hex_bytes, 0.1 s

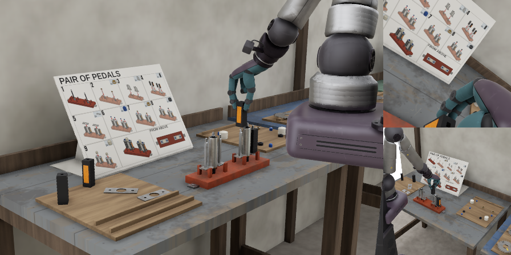R 141 271 1375, -2 100 0, -69 -1 73, 17, tips 15 29 125, 24 61 126, 6 62 125, -10 42 56, -22 41 51. Base. Camera 1261, 0 24 97, 100 -1 0

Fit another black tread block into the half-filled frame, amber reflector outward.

80280380E7F4812804F95800800800800800800800800800800800800800800800800800800
